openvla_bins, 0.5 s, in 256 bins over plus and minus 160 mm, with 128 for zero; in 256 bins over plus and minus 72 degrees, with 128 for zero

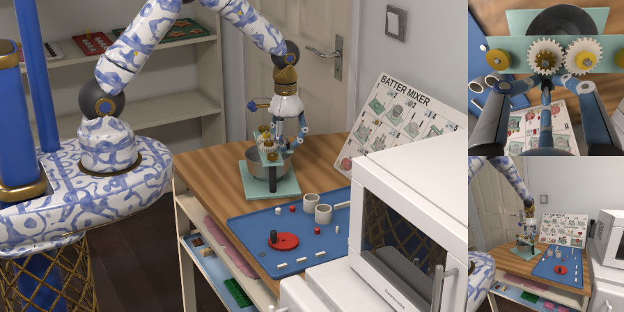R 142 -34 1885, 4 89 45, 43 -42 80, 24, tips 0 -20 146, 17 9 147, -18 10 146. Base. Camera 1753, -4 -89 -45

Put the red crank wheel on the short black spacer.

127 109 116 128 130 129 44 128 128 128 128 128 128 128 128 128 128 128 128
